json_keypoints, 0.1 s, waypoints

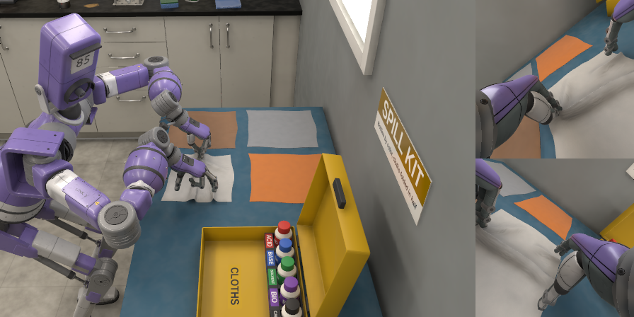R 504 -95 843, 1 0 -100, 100 0 1, 96, tips 15 -11 123, 23 104 124, 6 106 125, -10 40 67. L 509 88 836, 0 0 -100, -100 1 0, 0, tips 14 -47 121, 23 -53 126, 3 -47 123, -12 -47 122. Base. Camera 623 -1212 1838, 1 78 -62, 100 -2 0
{"right": {"points": [502.0, -95.6, 962.7, 445.7, -94.9, 841.9, 561.7, -95.4, 843.6], "thumb": [14.8, -11.3, 123.2], "index": [23.3, 104.5, 124.4], "middle": [6.0, 106.2, 125.3], "ring": [-10.0, 40.2, 66.6]}, "left": {"points": [509.1, 88.6, 956.0, 498.8, 88.5, 836.0, 518.8, 88.3, 835.9], "thumb": [14.3, -47.2, 121.2], "index": [22.9, -52.6, 126.4], "middle": [3.3, -46.6, 123.1], "ring": [-12.4, -47.2, 122.0]}, "base": [0.0, 0.0, 0.000]}

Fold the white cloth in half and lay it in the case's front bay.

{"right": {"points": [501.1, -94.4, 962.4, 454.4, -94.3, 841.7, 551.2, -95.6, 843.1], "thumb": [14.8, 4.7, 124.2], "index": [23.3, 89.5, 125.4], "middle": [6.0, 94.2, 125.2], "ring": [-9.9, 40.2, 66.5]}, "left": {"points": [508.9, 88.3, 955.9, 498.9, 88.4, 835.9, 518.9, 88.3, 835.9], "thumb": [19.5, -71.8, 107.3], "index": [18.0, -27.4, 113.9], "middle": [4.5, -41.0, 120.0], "ring": [-12.4, -47.8, 122.0]}, "base": [0.1, 0.5, -0.001]}
